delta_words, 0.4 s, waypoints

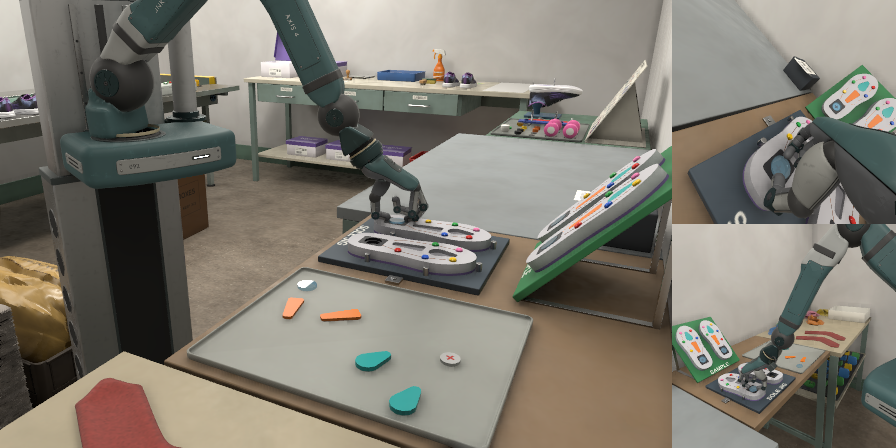R 120 360 1006, 0 100 0, 98 0 -19, 14, tips 17 26 107, 18 65 108, 7 43 68. Camera 388, 0 34 94, 100 0 0

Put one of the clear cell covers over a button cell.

R down 1 tipaway 0 open 2t500498500i500502500m500500500
